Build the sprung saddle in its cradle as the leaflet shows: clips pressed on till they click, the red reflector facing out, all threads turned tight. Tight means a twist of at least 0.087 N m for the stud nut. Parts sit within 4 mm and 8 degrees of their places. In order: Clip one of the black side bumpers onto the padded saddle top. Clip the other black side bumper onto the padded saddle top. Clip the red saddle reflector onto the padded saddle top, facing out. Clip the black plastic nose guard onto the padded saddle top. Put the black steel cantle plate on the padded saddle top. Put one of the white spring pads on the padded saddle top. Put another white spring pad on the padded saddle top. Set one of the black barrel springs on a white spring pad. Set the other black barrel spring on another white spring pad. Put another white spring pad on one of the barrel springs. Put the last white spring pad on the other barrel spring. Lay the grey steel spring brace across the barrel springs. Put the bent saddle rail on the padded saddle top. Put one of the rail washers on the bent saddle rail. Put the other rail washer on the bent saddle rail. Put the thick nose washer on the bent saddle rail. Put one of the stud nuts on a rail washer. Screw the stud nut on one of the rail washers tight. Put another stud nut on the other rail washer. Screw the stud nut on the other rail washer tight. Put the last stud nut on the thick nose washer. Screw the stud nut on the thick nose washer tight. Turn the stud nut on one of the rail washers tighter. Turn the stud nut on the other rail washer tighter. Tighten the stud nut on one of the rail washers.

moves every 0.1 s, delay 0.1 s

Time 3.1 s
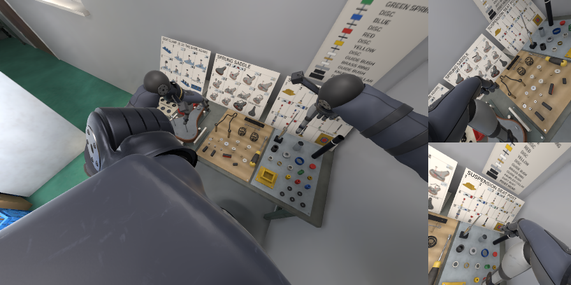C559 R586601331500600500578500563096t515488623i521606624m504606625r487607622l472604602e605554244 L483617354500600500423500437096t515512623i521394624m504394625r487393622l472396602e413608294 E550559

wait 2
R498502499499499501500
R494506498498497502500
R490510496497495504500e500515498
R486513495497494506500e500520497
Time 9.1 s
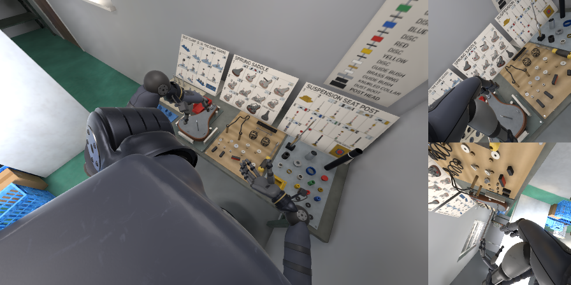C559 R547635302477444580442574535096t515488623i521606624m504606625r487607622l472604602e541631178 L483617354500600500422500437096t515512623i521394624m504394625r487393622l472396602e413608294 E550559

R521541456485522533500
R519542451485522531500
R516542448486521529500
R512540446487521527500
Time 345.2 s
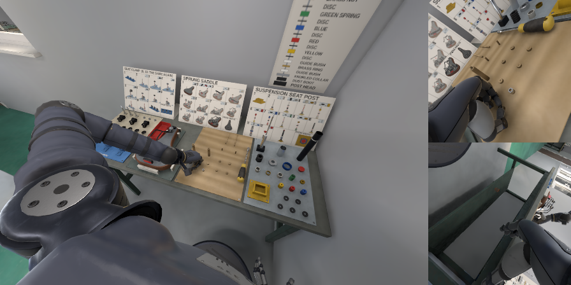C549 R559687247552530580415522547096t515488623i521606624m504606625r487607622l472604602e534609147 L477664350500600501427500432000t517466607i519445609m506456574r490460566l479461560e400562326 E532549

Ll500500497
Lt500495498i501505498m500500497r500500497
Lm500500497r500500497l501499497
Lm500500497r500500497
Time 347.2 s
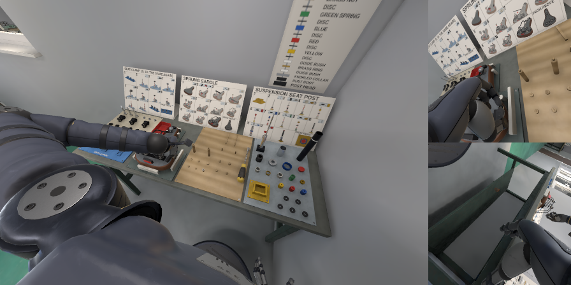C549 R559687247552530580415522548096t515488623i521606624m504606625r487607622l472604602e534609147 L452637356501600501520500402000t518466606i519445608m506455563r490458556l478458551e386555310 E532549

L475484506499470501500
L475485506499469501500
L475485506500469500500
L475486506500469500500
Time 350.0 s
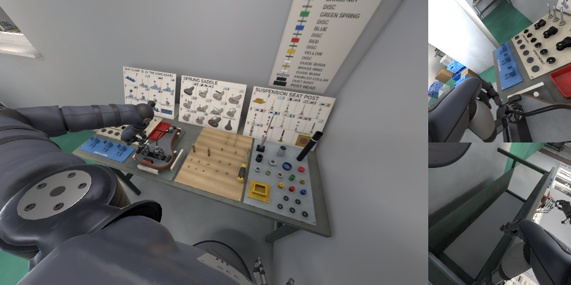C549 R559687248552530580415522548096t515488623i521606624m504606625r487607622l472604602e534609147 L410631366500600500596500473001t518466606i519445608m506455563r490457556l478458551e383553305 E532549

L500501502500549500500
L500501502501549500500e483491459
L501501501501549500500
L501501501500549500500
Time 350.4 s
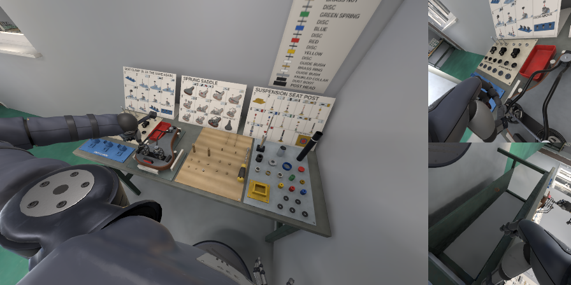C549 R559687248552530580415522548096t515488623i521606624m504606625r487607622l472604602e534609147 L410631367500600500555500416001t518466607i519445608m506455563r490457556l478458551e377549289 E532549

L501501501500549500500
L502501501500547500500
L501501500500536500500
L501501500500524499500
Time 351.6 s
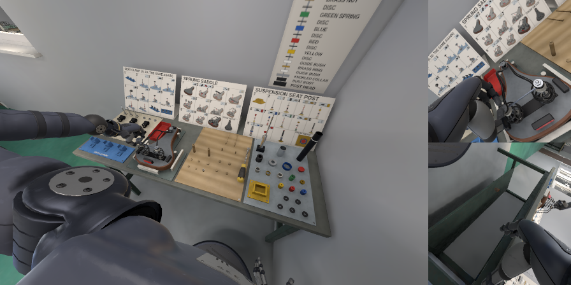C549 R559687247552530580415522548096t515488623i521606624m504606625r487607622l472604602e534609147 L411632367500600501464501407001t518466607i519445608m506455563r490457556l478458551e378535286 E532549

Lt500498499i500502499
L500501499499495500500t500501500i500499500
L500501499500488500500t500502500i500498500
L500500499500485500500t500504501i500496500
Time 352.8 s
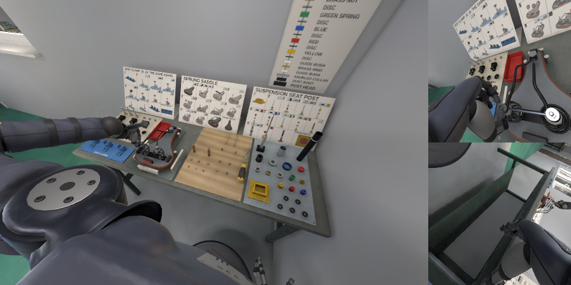C549 R559687247552530580415522548096t515488623i521606624m504606625r487607622l472604602e535609147 L410631366500600500536500407004t518467606i518439608m506456569r490460563l478460556e376545285 E532549

L501500499500441500500m500500502r500500502
L501501499499441501500m500500502l500500502
L501501499499443501500t499495500i500505500m500500503r500500502l500501502
L502502498499444500500t499500500
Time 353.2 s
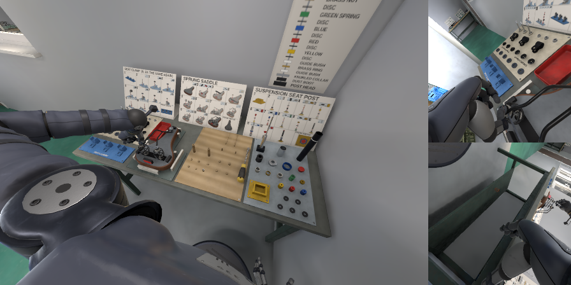C549 R559687247552530580415522548096t515488623i521606624m504606625r487607622l472604602e534609147 L410631366500600501594500467004t518467606i518439608m506456572r490460565l478460558e381551301 E532549

L502502498499457500500i501505500m500500502
L501501499498478500500i501505500l501500501
L500501499499505500500t501501500i501505500
L500500500499533500500t501498499i500502499l501500500
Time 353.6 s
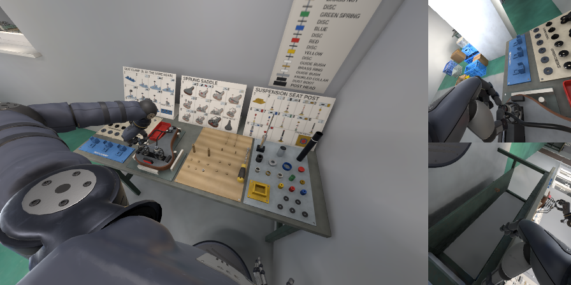C549 R559687247552530580415522547096t515488623i521606624m504606625r487607622l472604602e534609147 L410632365499600501599500510001t517467606i519446609m506456574r490460566l479461560e388554311 E532549

L500500500499550500500t501496498i500503497m500500498r500500498l500500498e481492469
L500501501500557500500t500495498m500500497r500500497
L500501501500559500500t500494498i501506497l500500497e479487455
L500500501500560500500i501507497m500500497r500500497
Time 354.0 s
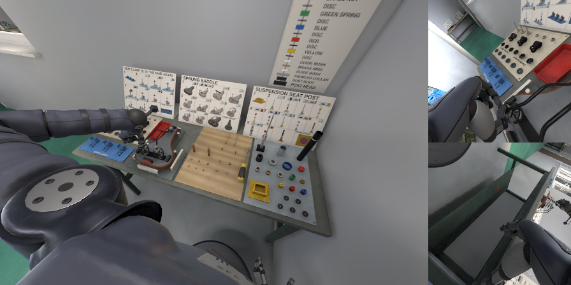C549 R559687247552530580415522548096t515488623i521606624m504606625r487607622l472604602e534608147 L410631366500600500584500445001t518466606i519445608m506456572r490460564l479461558e381551301 E532549

L500501501500558500500t500493497i501507496m500500497r500500497l501499498
L500501500500554500500i502508495m500500497l501499498
L500501500500548500500t501492496m500500497r500500497l501499498e497483480
L500501500500534500500
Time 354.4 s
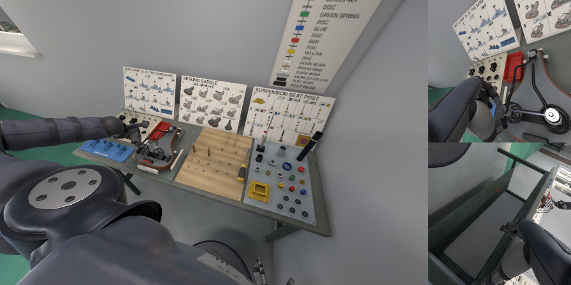C549 R559687247552530580415522548096t515488623i521606624m504606625r487607622l472604602e534609147 L411632367499600500510500400000t517466607i519445608m507456568r490460561l479460555e376542284 E532549

L500500500500521499500t501492496m500500497r500499497l500500498
L500500500500516499500
L500500500501515500500m500500497r500499497l500500498
L500500500500515500500i500508496l500499498
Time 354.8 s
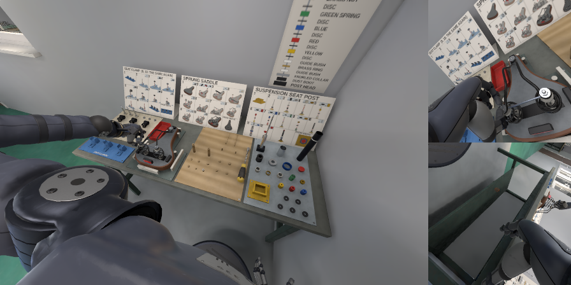C549 R559687247552530580415522548096t515488623i521606624m504606625r487607622l472604602e534609147 L411631367500600500482500402000t516466606i520445608m507456565r490459558l479460553e377537284 E532549

L500500500500515500500t502494497i500507497m500499498r500499498e506484510
L500500500500514500500t501495498i500505498
L499500500501509500500t500498499i501502499m500500501r500500501l500501501
L499501500500503500500t500501500i501499500l500501501
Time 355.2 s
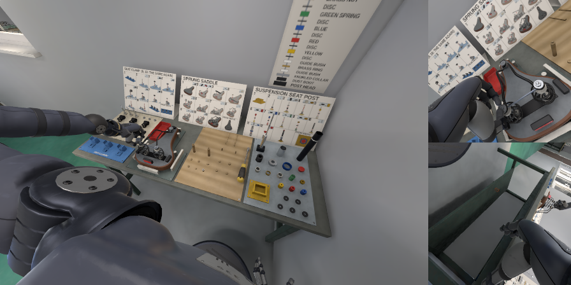C549 R559687247552530580415522548096t515488623i521606624m504606625r487607622l472604602e534609147 L411631367500600500465500407001t517466607i519445608m507455563r490458556l478459551e379532288 E532549

L499501500500495500500t500502500i501497500e499502498
L499500499500489500500t499504501i500496500e497504494
L500500499500487500500t499502500i500497500
L500499500500487500500t500499500
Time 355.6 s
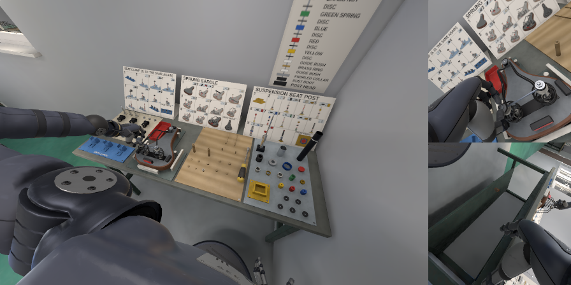C549 R559687247552530580415522547096t515488623i521606624m504606625r487607622l472604602e535609147 L411632367500600500475500403005t516469607i519441608m507456565r490459558l478460552e378534286 E532549

L500499500500487500500t501498499i500498500m500501504r500500503l501501502
L500499501500486500500i499498500m500500506r500500504l501501505
L500499500500486500500m500501507r500501503
L500500500500485500500t501500500m500500506r500500502
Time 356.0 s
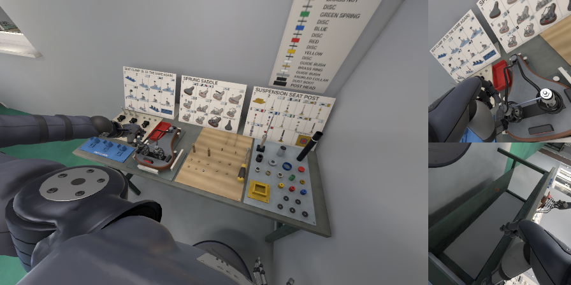C549 R559687247552530580415522548096t515488623i521606624m504606625r487607622l472604602e534609147 L411631367500600500495500400004t517467606i519439608m507457570r490459561l479461556e376539284 E532549

L500500499500471500500r500500502l500500502
L500499499500455500500l500500502
L501499499500446500500r499500502
L501500499500442501500r499500502l500500502
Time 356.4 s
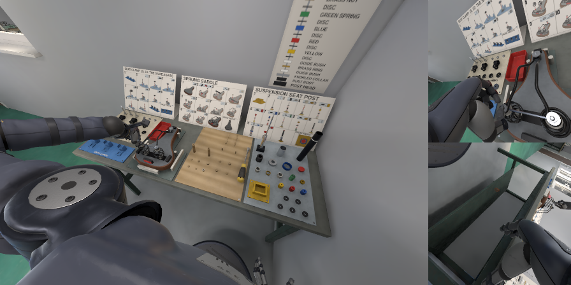C549 R559687248552530580415522548096t515488623i521606624m504606625r487607622l472604602e535609147 L410631366501600500551500414004t517467606i519439608m507457574r490459563l479461558e377546289 E532549

L501501499500441501500
L501501498499441500500t500498500i500503500r500501502
L501501498499443500500t500495500i500505500
L502501498499447500500i500505500
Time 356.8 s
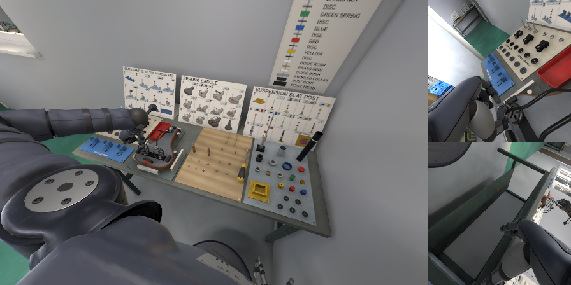C549 R559687247552530580415522547096t515488623i521606624m504606625r487607622l472604602e534609147 L410631366501600501596500473003t517467607i518440608m507457574r490459565l478461560e382551302 E532549

L502501499499463500500t500501500i500506500
Li501505499
L499502500499514500500t501500499i501502499
L500502500499540500500t501496497i501503497m500500499r500500499l500500498
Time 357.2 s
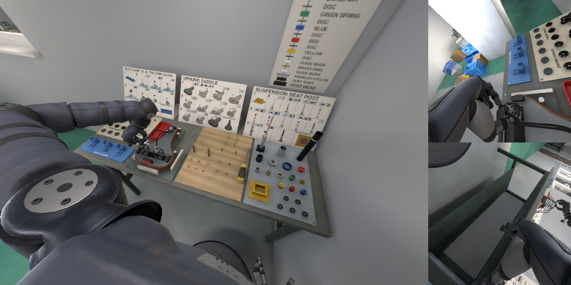C549 R559687247552530580415522547096t515488623i521606624m504606625r487607622l472604602e535609147 L410632366500600501600500506001t517467607i519446608m507457574r490460566l478461560e387554311 E532549

L500501500499553500500m500500497r500500497l501500497e479490467
L500500500499557500500t500494497i500505497
L499500501500559500500i501507497m500500497r500500497l501499497
L500500501500560500500t500494497m500500497r500500497e483482454
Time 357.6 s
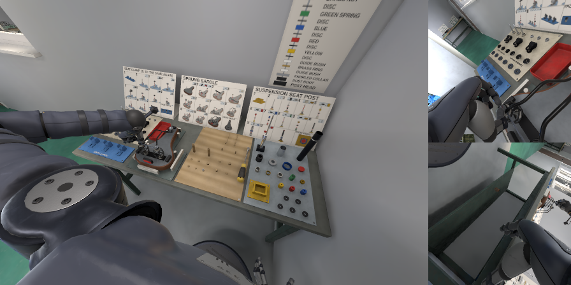C549 R559687247552530580415522548096t515488623i521606624m504606625r487607622l472604602e534609147 L410631366500600500573500432000t518466606i519444608m507457571r490460563l479461557e379548295 E532549

L500500501500557500500t500493497i501508496m500500497l500500498
L500501500500553500500t500492496m500500497r500500497l500500498
L500500500501543500500i502509495m500500497l500499498
L500500500501528499500
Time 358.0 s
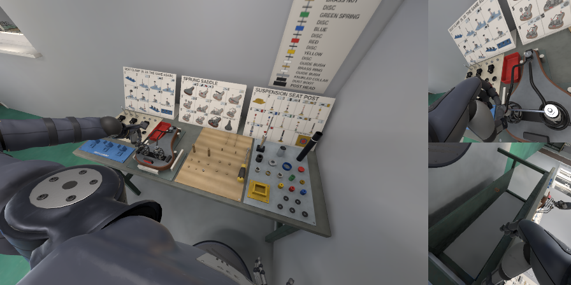C549 R559687247552530580415522548096t515488623i521606624m504606625r487607622l472604602e534609147 L411632367499600500506500400000t517466606i519445608m507457567r490460559l479460554e376542284 E532549

L499500500500517499500m500500497r500499498l500499498
L499500500500513500500
L500500500500513500500
L500500500500513500500i501508495m500499498r500499498l500499499
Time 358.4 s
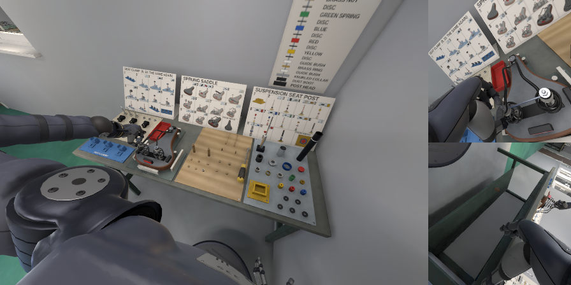C549 R559687247552530580415522548096t515488623i521606624m504606625r487607622l472604602e534609147 L411632367500600500483500402000t517466607i519445608m507457564r490459558l478459552e377537285 E532549

L500500500500513500500
L500500500500513500500e507486511
L499500500500511500500t502492496m500499500r500498499
hold
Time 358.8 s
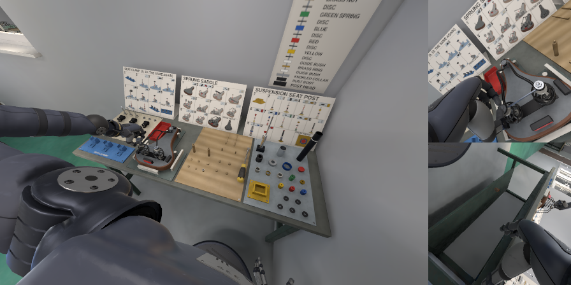C549 R559687247552530580415522548096t515488623i521606624m504606625r487607622l472604602e534609147 L411632367500600500465500406001t517466607i519445608m507455563r490458556l478458551e380531289 E532549

hold
L499500500
hold
Lt501495498i501505498
L500500500501501500500t500499500i500501500
L500500500500500500500t500501500i500499500
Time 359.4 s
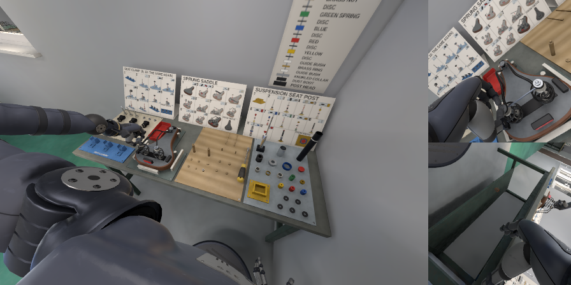C549 R559687247552530580415522547096t515488623i521606624m504606625r487607622l472604602e534609147 L411632367499600500463500407001t517466607i519445608m507455563r490457556l478458551e380530290 E532549

L499501500500495500500t500503500i500497500
L500501499500491500500t500504500i500496500
L501500499500489499500t500502500
L500499500500489499500t500499500
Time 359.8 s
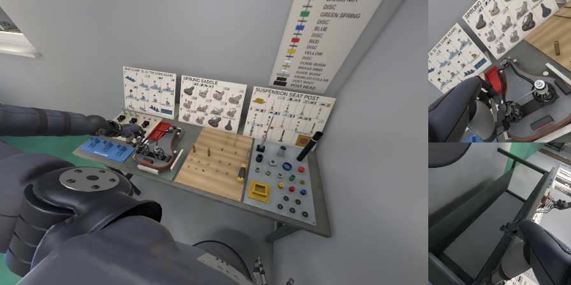C549 R559687247552530580415522547096t515488623i521606624m504606625r487607622l472604602e534609147 L411632367500600500474500403006t517469607i519441608m507455563r490457556l478458551e379533287 E532549

L500499499500489500500i499498500m500501505r500501502l500500503
L501499500500489500500m500502507r500502506l501502505
L500499501500489500500m500502507r500502504l500501503
L500500500500489500500t500499500m499500506r500502506l501502504
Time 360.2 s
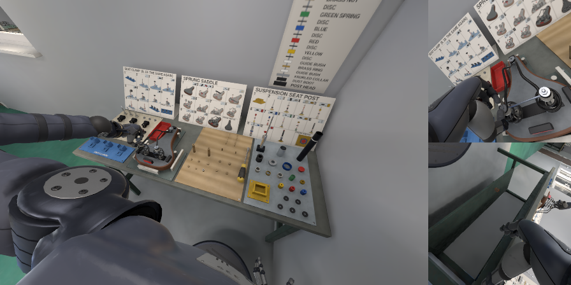C549 R559687247552530580415522548096t515488623i521606624m504606625r487607622l472604602e534609147 L411632367500600500490500401004t517468607i518439608m507457569r490459560l478460555e377537284 E532549

L500500499500489500500m499500505r500501505
L500500499500481500500m500500502l501501503
L500500499499464500500m500500502
L500499499500450500500r500500501l500500502
